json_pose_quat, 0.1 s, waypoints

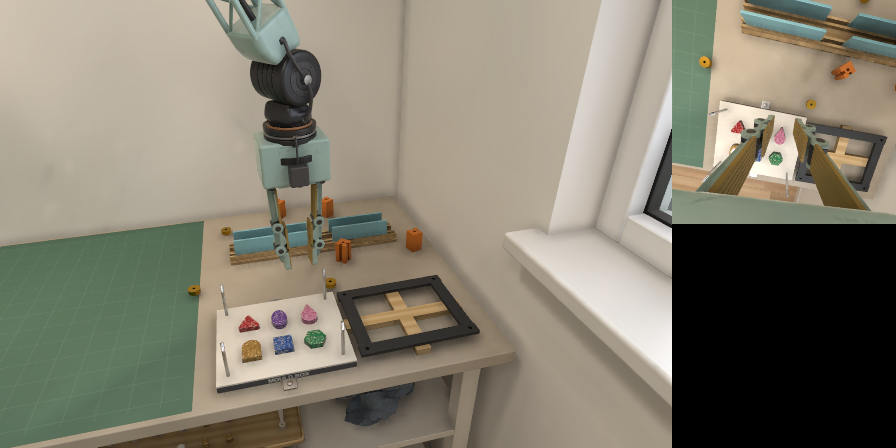R 769 -26 928, 1 2 -100, 84 -54 0, 39. Base. Camera 263 -578 1404, 65 58 -48, 66 -75 -3
{"arm": {"position": [0.769, -0.026, 0.928], "rotation": [0.005, -0.877, -0.480, -0.010], "gripper": 0.039}, "base": [0.000, 0.000, 0.000]}

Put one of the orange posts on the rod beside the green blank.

{"arm": {"position": [0.822, 0.051, 0.925], "rotation": [0.011, -0.915, -0.402, -0.027]}}
